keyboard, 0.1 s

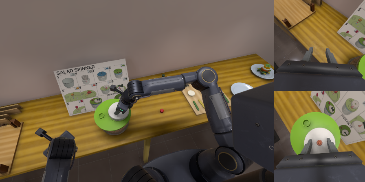R -122 680 434, -47 88 13, 26 0 97, 51. L -379 655 236, -53 76 37, 57 0 82, 45. Base. Camera 840, -2 77 64, 100 2 0

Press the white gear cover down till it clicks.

R> r1
